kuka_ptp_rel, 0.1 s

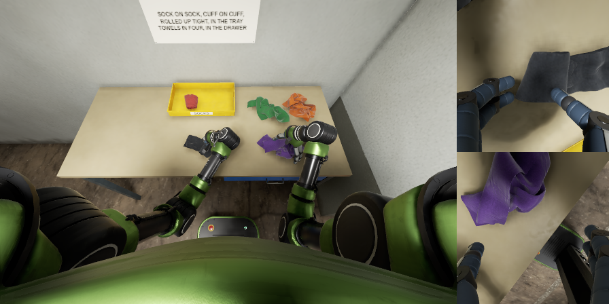R joints 16 -1 122 31 -94 136, 466 -275 973, 0 0 -100, -79 -61 0, 126, tips 0 -75 145, 12 74 147, -12 74 146. L joints -31 8 94 -50 -92 -103, 518 87 885, 11 15 -98, 60 78 18, 47, tips 0 32 146, 12 -32 147, -12 -32 146. Torso joints 688. Base. Head 0 63. Camera 96 -1 1674, 45 0 -89, 0 -100 0

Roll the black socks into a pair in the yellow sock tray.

L: PTP_REL {A1 -0.42, A2 -0.05, A3 -0.77, A4 -0.76, A5 0.38, A6 0.87}
L: GRIP(47.0)
